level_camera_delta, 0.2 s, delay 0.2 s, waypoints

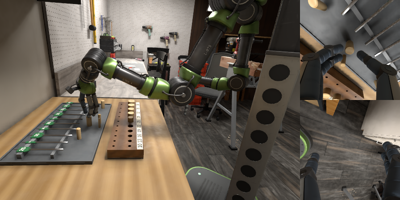R 262 486 1235, -28 93 26, -45 -36 82, 126, tips 0 -75 146, 12 74 147, -12 74 147. L -248 311 674, 1 100 0, -76 0 65, 28, tips 0 23 146, 12 -22 146, -12 -22 147. Base. Camera 1177, 2 34 94, 100 -6 0

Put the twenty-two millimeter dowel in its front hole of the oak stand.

R500500500500499500500i500500500m500500500 L500503500500500500499t500499499i500500500m500500500 B500500500
